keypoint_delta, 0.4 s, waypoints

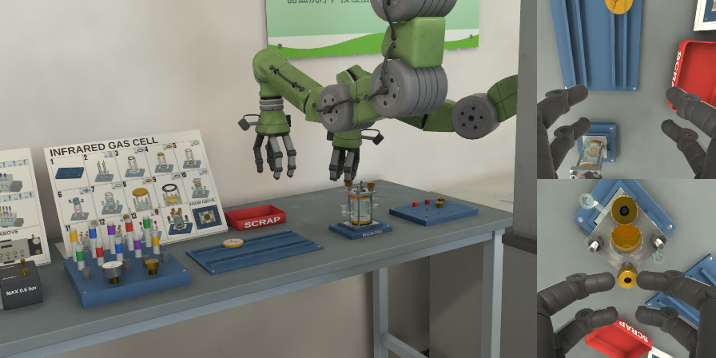R 175 336 1458, -12 99 4, -33 0 -95, 17, tips 18 -17 131, 18 16 131, -18 16 131, -18 -16 131. L 0 288 1420, 0 100 0, -45 0 89, 74, tips 19 45 146, 18 -45 147, -18 -45 146, -18 45 146. Base. Camera 467, -1 21 98, 100 5 0

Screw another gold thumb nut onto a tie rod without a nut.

R500500498470500466540500477t500500500i500500500m500500500r500500500 L500500500498500504502500496t500500500i500500500m500500500r500501500 B500500500
